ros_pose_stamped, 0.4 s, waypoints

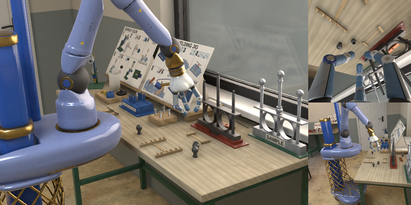R 450 -127 155, 25 -4 -97, 95 22 24, 30, tips 0 -22 146, 19 11 145, -22 13 146. Base. Camera -398 -1481 710, 44 84 -31, 88 -47 -5
pose: {position: {x: 0.4503, y: -0.1267, z: 0.1549}, orientation: {x: 0.621, y: 0.773, z: 0.063, w: 0.113}}
gripper: {position: 0.0300}
thumb: {thumb_x: 0.0000, thumb_y: -0.0219, thumb_z: 0.1457}
index: {index_x: 0.0189, index_y: 0.0108, index_z: 0.1455}
middle: {middle_x: -0.0218, middle_y: 0.0128, middle_z: 0.1457}
base: {forward: 0.0000, left: 0.0000, turn_left: 0.000}

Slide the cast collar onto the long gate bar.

pose: {position: {x: 0.4439, y: -0.1417, z: 0.0962}, orientation: {x: 0.585, y: 0.801, z: 0.047, w: 0.120}}
gripper: {position: 0.0338}
thumb: {thumb_x: 0.0000, thumb_y: -0.0238, thumb_z: 0.1462}
index: {index_x: 0.0215, index_y: 0.0124, index_z: 0.1469}
middle: {middle_x: -0.0213, middle_y: 0.0121, middle_z: 0.1459}
base: {forward: 0.0004, left: 0.0000, turn_left: 0.001}
